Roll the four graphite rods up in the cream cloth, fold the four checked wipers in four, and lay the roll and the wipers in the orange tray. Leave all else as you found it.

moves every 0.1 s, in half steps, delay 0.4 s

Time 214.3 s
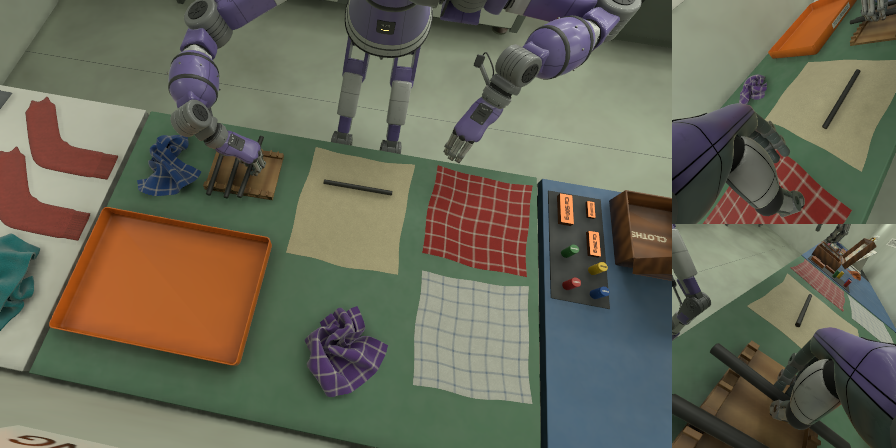C568 R441727386500600500598500482009t516533624i521557625m504557625r487555622e416675460 L576700384500600500566500575045t515483624i521423626m504423625r488422622e656651441

R541486497500526500500
R549488496500530500500
R555488495498532499500t499514496r501496498
R561490494498534499500
R562492495500534497500
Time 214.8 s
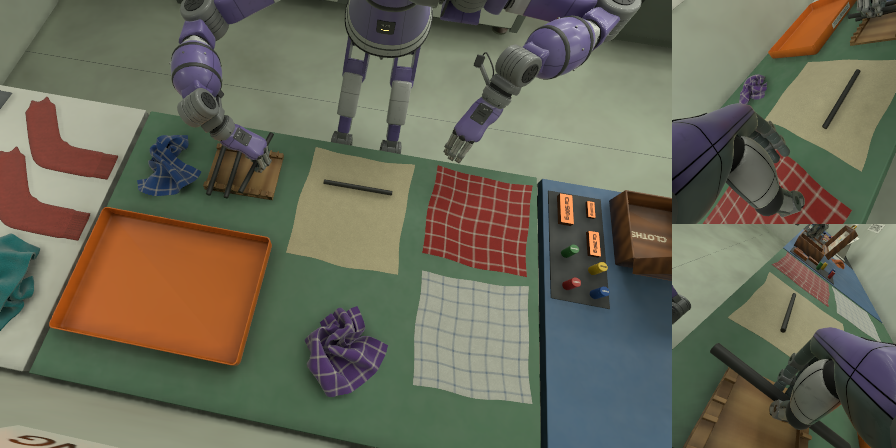C568 R448722386499600500594501466009t516533624i521557625m504557625r487555622e415673463 L576700384500600500566500575045t515483624i521423626m504423625r488422622e656651441

R568494494501538498500r500498499
R567494495500538500500
R567492495498538499500
R562496495498536499500
R559498495500534500500
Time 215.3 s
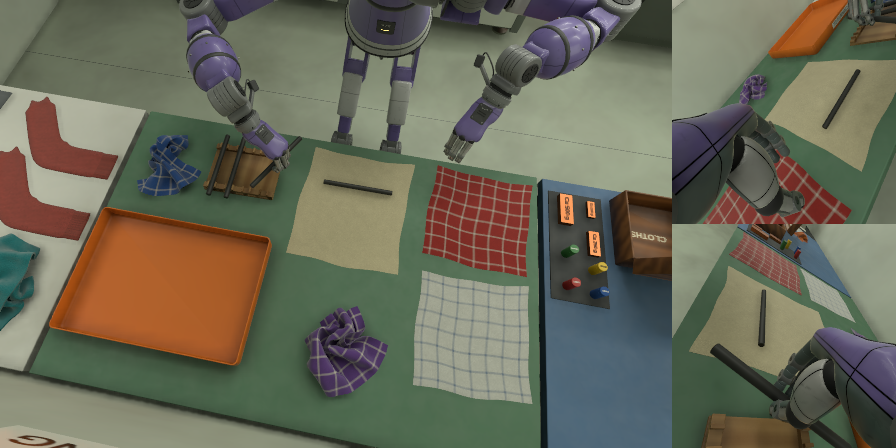C568 R466719384500600500577501436009t515533624i521557625m504556625r488555621e414673464 L576700384500600500566500575045t515483624i521423626m504423625r488422622e656651441

R558500497500532500500
R558500497501534498500e520522465
R560504498501536498500
R561504496500536500500
R564506499500538500500
